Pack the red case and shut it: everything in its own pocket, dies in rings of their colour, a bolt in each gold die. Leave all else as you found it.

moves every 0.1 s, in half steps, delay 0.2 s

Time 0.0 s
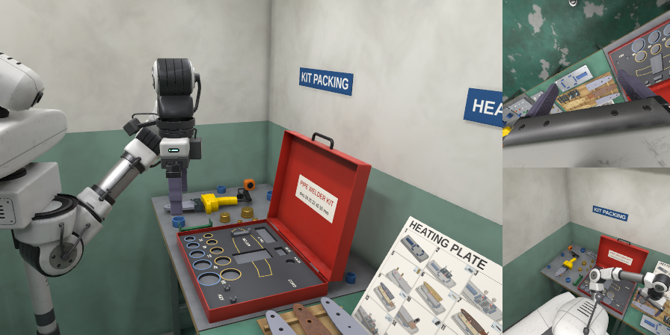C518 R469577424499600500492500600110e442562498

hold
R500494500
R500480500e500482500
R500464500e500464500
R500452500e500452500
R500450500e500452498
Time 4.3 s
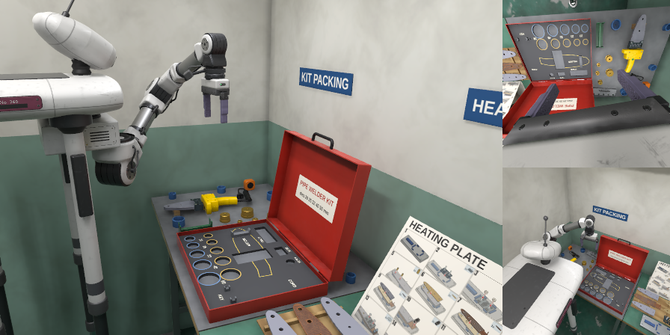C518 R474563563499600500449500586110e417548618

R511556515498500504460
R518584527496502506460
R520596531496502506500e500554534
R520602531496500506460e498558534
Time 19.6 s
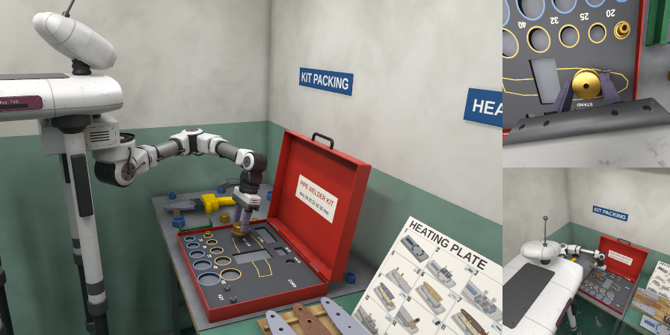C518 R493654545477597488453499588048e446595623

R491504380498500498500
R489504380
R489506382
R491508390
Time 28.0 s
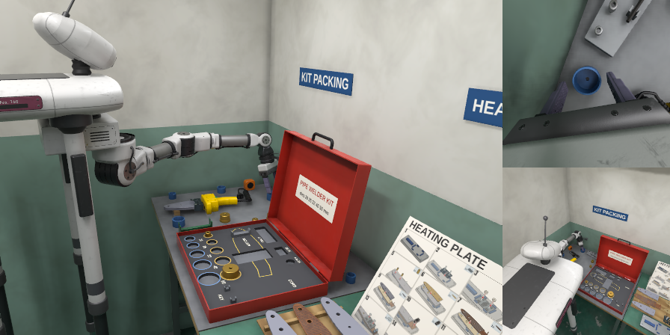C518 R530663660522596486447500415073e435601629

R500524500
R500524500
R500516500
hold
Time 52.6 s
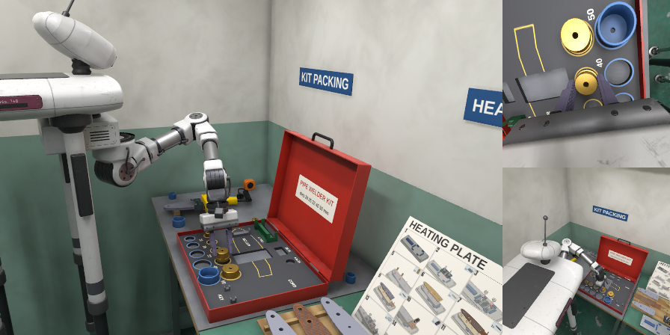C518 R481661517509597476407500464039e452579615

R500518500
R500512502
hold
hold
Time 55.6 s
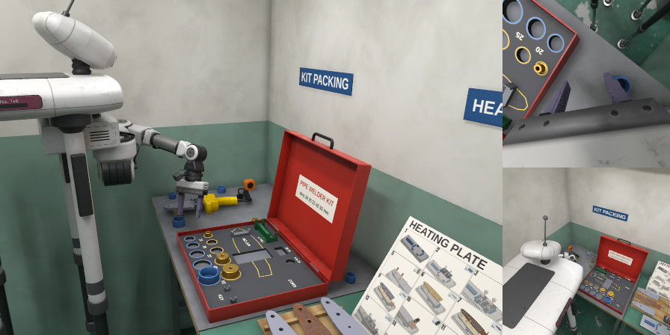C518 R444656580488594469408501538063e369590635

R470516530500512502500
R487508513500506502500
hold
hold
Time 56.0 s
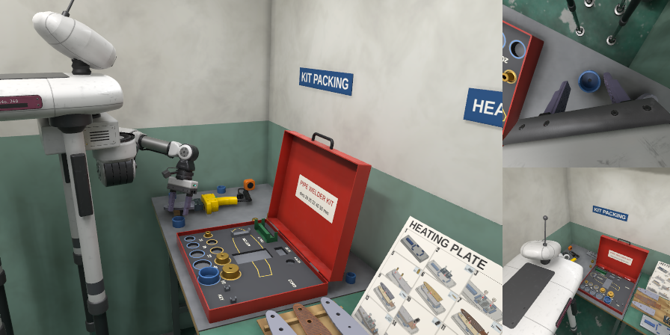C518 R433659590483594470414501552063e356592630

hold
hold
hold
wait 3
R502510500
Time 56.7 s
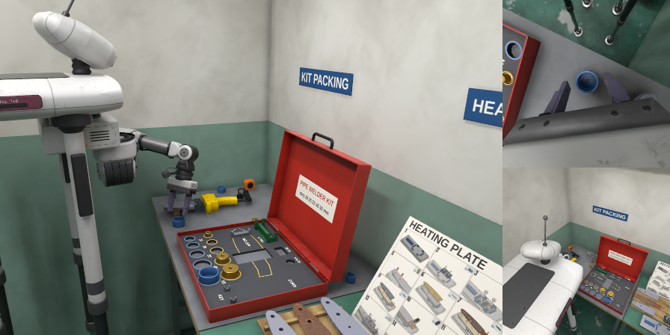C518 R433659591482594471415500553063e356592630

R504518500
R502520500
R500520500
R500522500
R502522500
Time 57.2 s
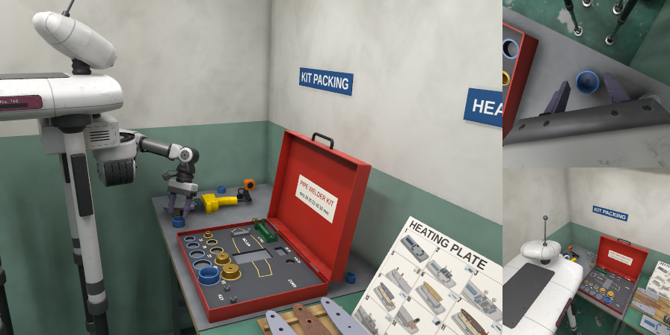C518 R433662590482594470415500553063e357593631

R500522500
R500520500
R500514500
hold
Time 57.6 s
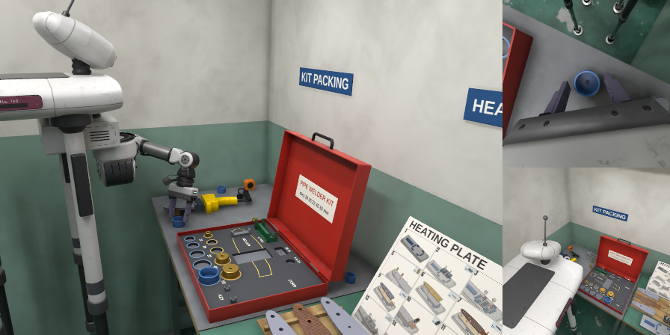C518 R433667590482594470415500553063e358596631

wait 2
R500500500500500500460
R500500500500500500460
R500500500500500500460
hold
R500500500500500500460
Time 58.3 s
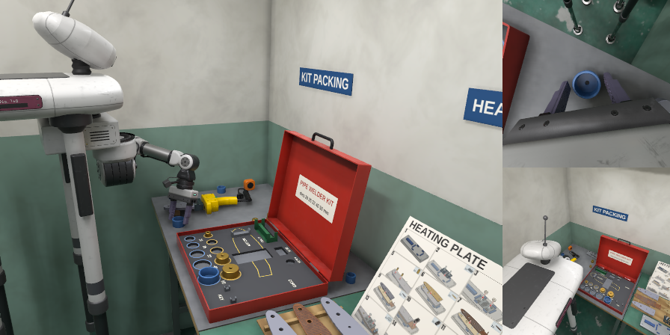C518 R433668590482594471415500553063e358596631

R500500500500500500460
R500500500500500500490
R500500500500500500490
R500496500500500500490
R500488500
R502472496
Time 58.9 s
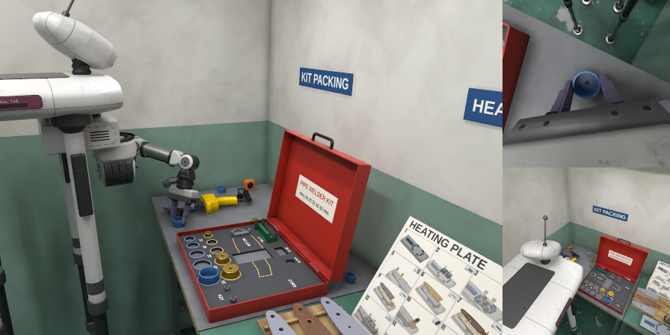C518 R433668590482594471415500553048e358596631

R509452487
R522442471
R539446447
R554462427
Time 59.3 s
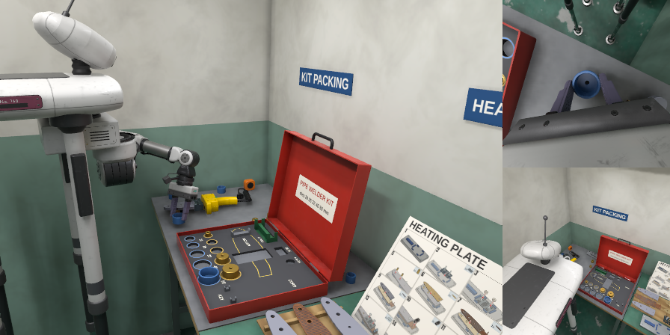C518 R434663589482594471415500553048e358594631

R563480414
R564494406
R562500402
R558502400
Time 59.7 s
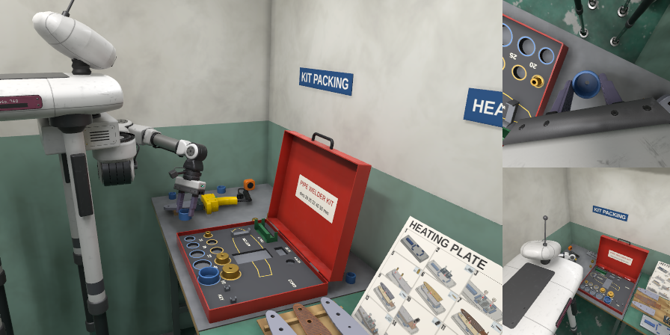C518 R444654576482594471415500553048e376590636

R554502396
R547502393
R539502391
R533502390
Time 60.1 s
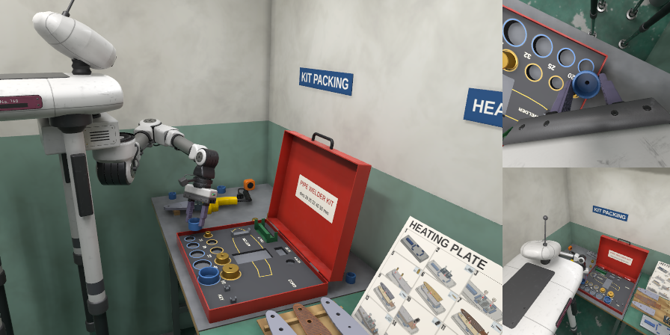C518 R455655555481594471415499553048e405589638

R527502388
R521504386498500498500
R519506389
R516510405
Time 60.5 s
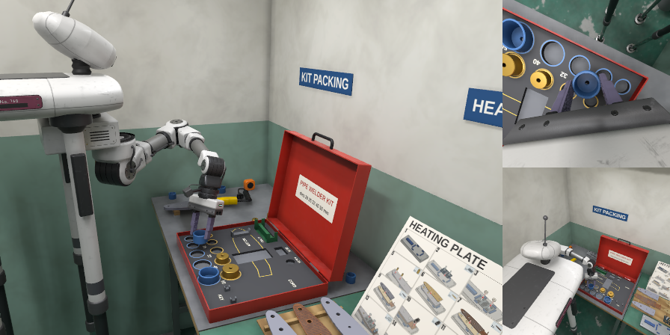C518 R462655532481594471415499553048e433588630

R514516431
R509514459
R505508482
hold
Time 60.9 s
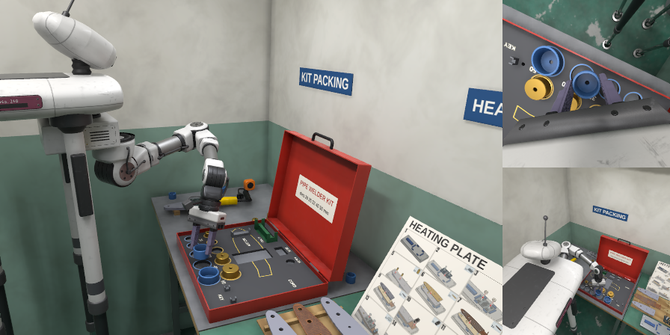C518 R464657513481594471415499553048e453588617

hold
hold
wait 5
R500508500
R500518500
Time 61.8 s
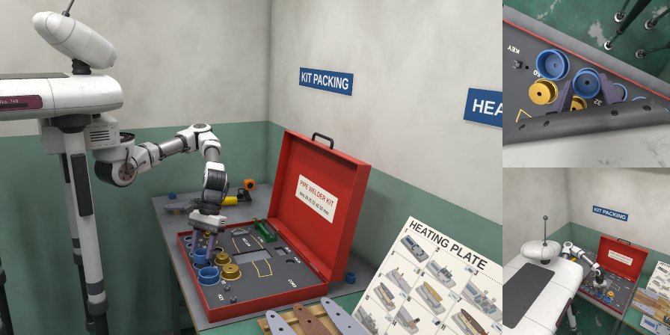C518 R465658511482594471415500553048e455589615

R500522500
R500522500
R500520500
R500518500
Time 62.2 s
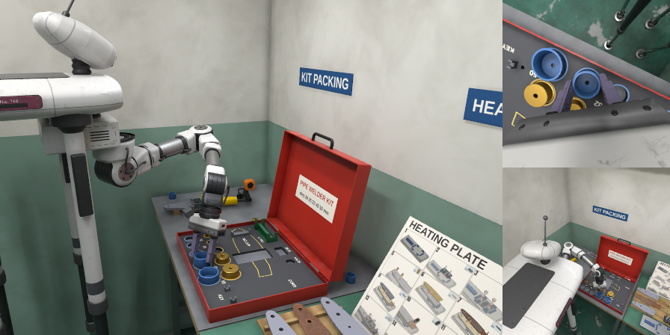C518 R465662511482594471415500553048e455590615

R500512500
hold
hold
R500502500500500498510
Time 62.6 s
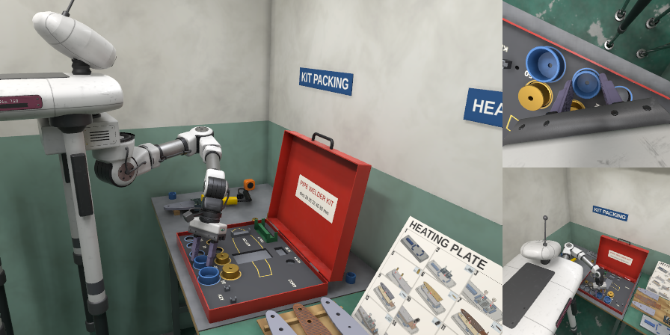C518 R465664511481594471415500553048e456592615

R500502500500500498507
hold
hold
hold
hold
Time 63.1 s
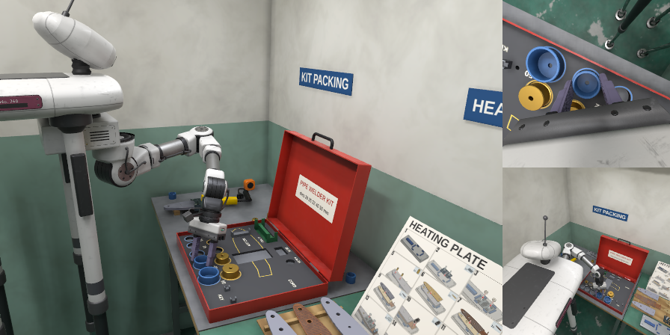C518 R465665511482594471415500553055e456592615

R500490500
R500470500
R501456512502496500500
R500456532504492500500
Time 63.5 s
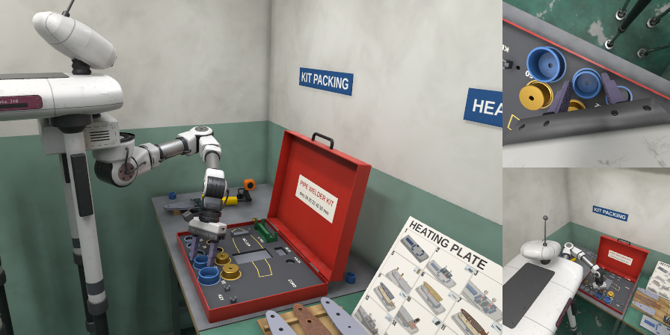C518 R465663511482594471415500553055e456592615

R502466560506488498500
R502480592508482496500
R503492612510478495500
R501500620512476495500
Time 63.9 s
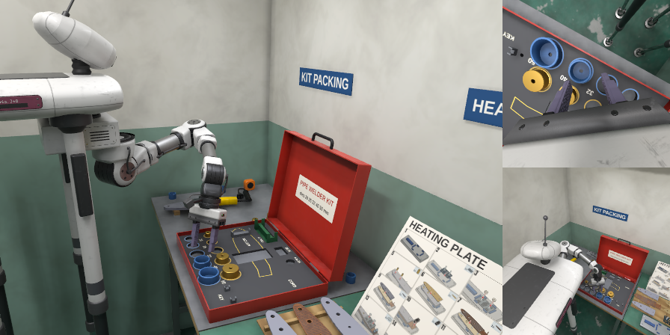C518 R465655519486595473412500547055e449586619

R501502620512478497500
R502504622512478497500
R502504622512476497500
R502504622514476497500
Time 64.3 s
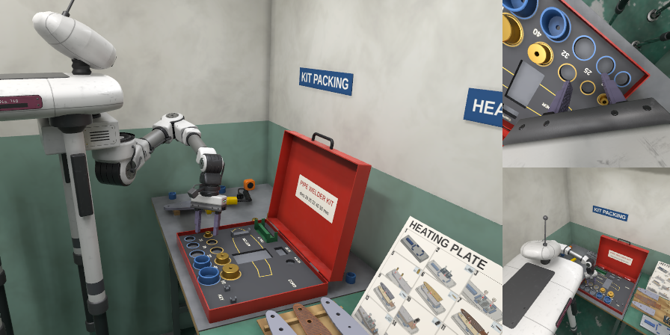C518 R466655544493597478405500532055e426582631

R501502620514476499500
R499502620514476499500
R500502622514476499500
R500502622514478499500
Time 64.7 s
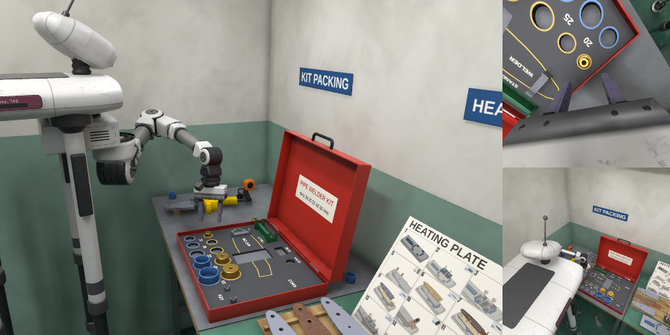C518 R467656569498599486401500515055e404579636

R502502622514478499500
R500502622512476501500
R499502620512476501500
R499502620514476501500
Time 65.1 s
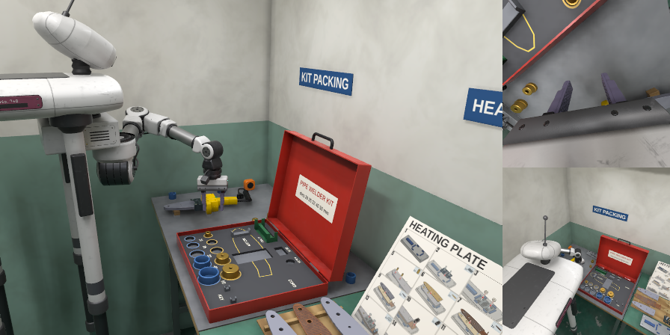C518 R468656594500600494400500498055e389577636

R499502620514476501500
R497502620514476503500
R498500622514476503500
R499500620512476503500
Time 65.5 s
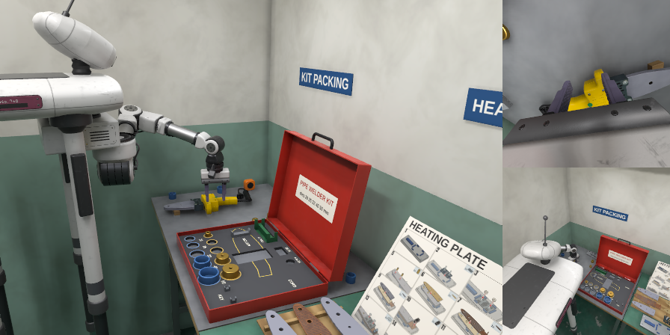C518 R468657619499600503402500481055e383576635

R499500620512478503500
R499502620512478503500
R497502620512476503500
R497502618512476505500
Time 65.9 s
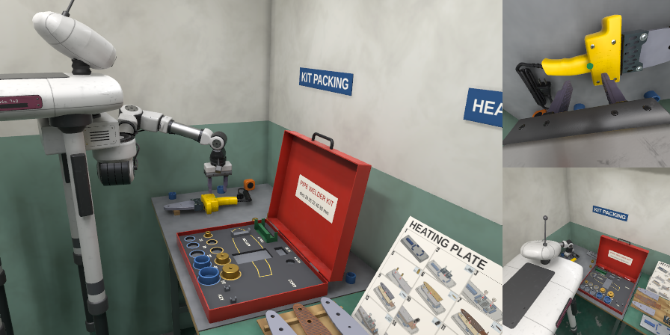C518 R468657644495599511406499465055e383575635

R499500618512478505500
R499502616512478505500
R498506600510480505500
R499514574508486505500
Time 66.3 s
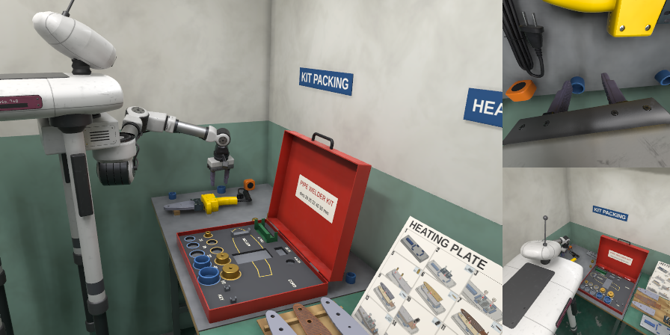C518 R468658669489598517414500450055e388577636

R501516544506492502500
R503510518
hold
R502500498500500500500
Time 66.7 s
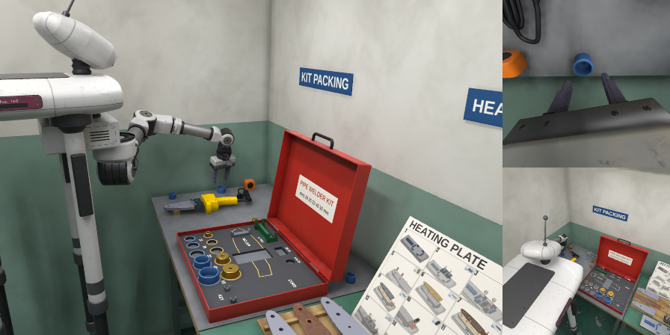C518 R467660683485597521419500442055e395581637

hold
R500500500
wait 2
R506506494
R509512487
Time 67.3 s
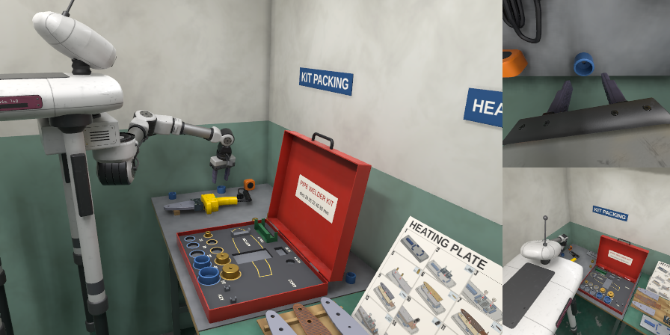C518 R468660683485597521419500442055e395581637

R507516490
R502516496
R500516500
R500516500
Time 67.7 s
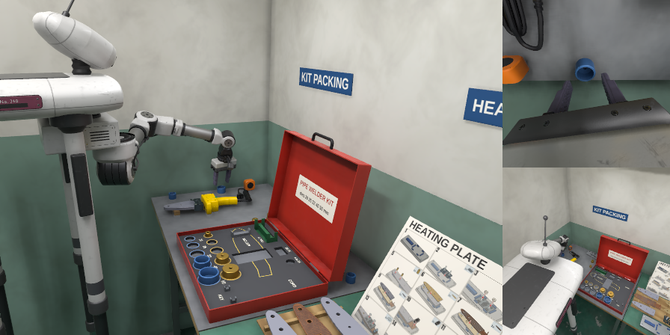C518 R469663681485597521419500442055e396582637

R500524500
R500530500
R500524500
hold
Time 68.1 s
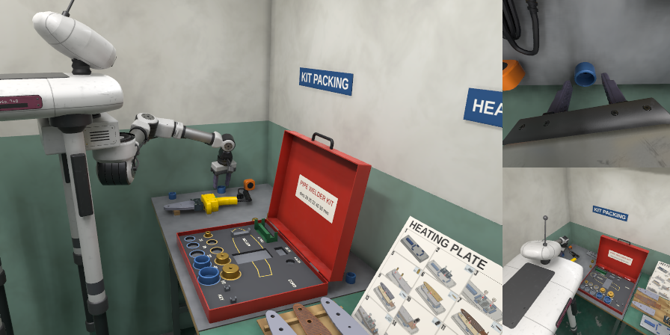C518 R469667681485597521419500441055e396584638

hold
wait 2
R500500500500500500460
R500500500500500500460
R500500500500500500460
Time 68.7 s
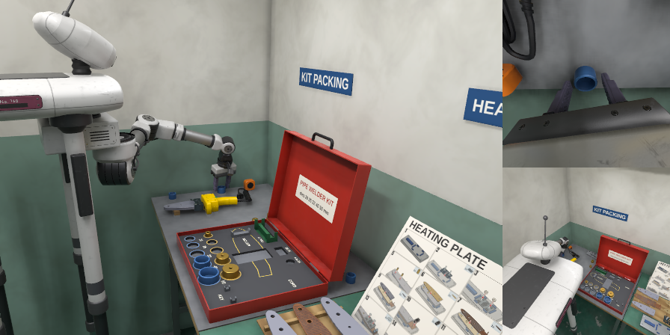C518 R469669681485597521419500441055e396586638

R500500500500500500460
R500500500500500500490
R500500500500500500490
R500498500500500500490
R500492500
R500482498
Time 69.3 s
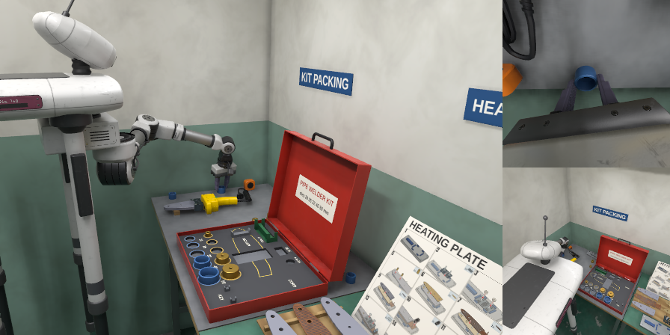C518 R469669681485597521419500441039e396586638

R499460490500498500500
R501440476500496500500
R499434446500492500500
R497444418500488500500
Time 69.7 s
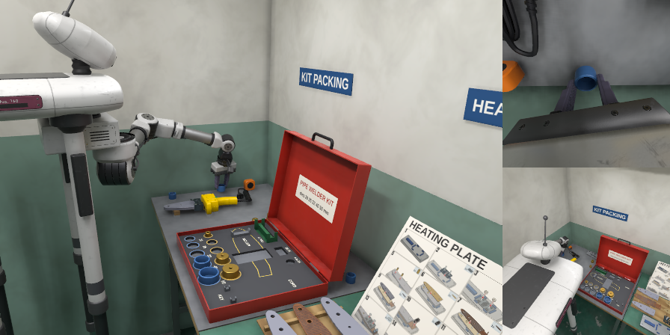C518 R469665680485597521419500441039e396583637

R496460396500486500500
R495478384498486502500e479478491
R495490380498486500500e482502499
R495498380498486500500
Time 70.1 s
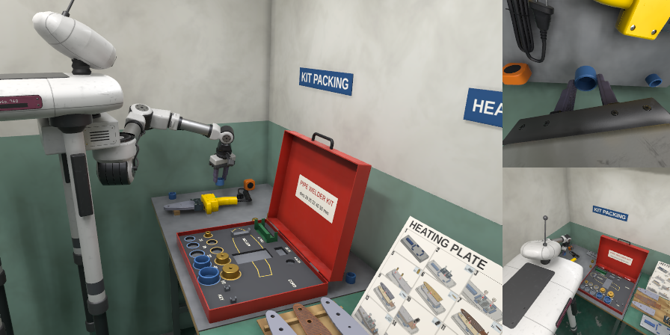C518 R468653665484597520424501435039e392573635

R495502380498484500500
R494506376498484500500e504510504
R494506376498484500500e509528509
R494508378498486500500
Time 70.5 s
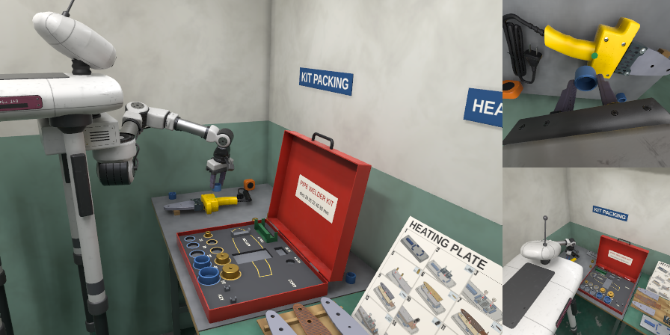C518 R466652641482597519431501428039e389572634

R497506380498486500500
R496504378498486500500
R494504378498484500500
R494506378498484500500
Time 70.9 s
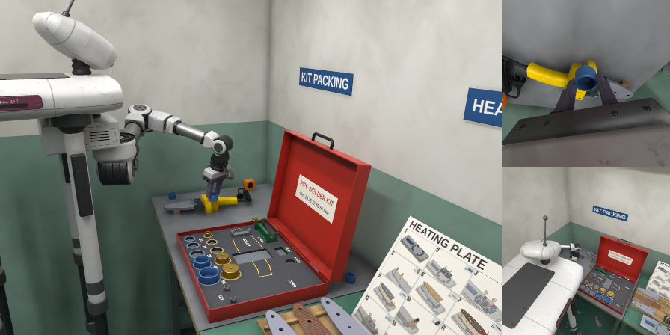C518 R465653616480597516438500421039e393575635

R496506378498486500500
R496504378498486500500
R496504378498486500500
R494504378498484500500
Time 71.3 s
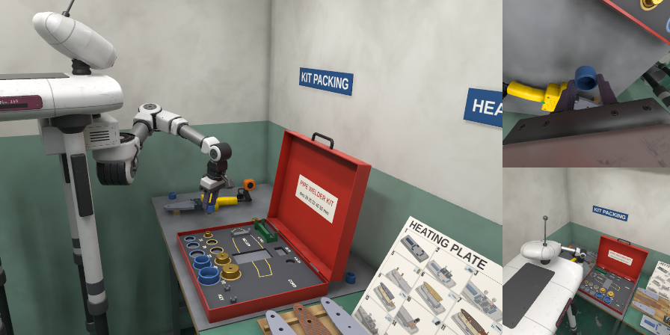C518 R463654591478597514447500415039e405574634

R494504378498484500500
R496504378498486498500
R496504378498486500500
R497504380498486500500
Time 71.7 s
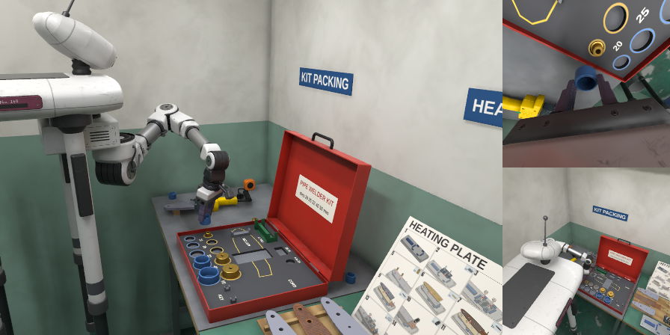C518 R461654566476597511457500410039e423573630

R495504382498486500500
R495506386498486498500
R496512408500488500500
R498518438500492500500
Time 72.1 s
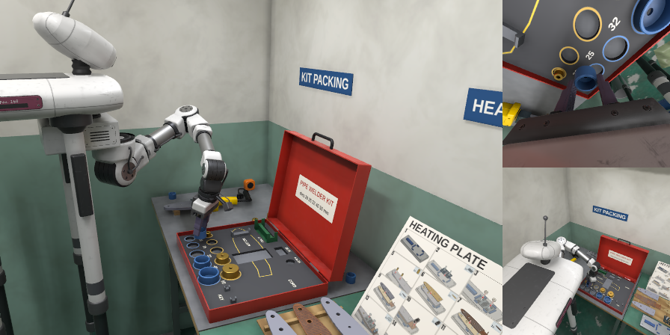C518 R460655542476597509465500406039e445573618

R500514468
hold
hold
hold
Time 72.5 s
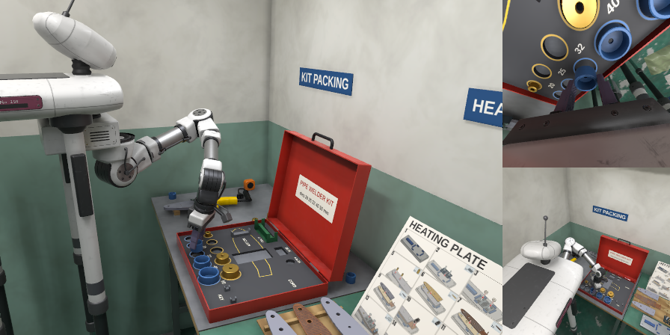C518 R459658528475597508471500404039e457574608

hold
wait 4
R500508500
R500518502
R500522502
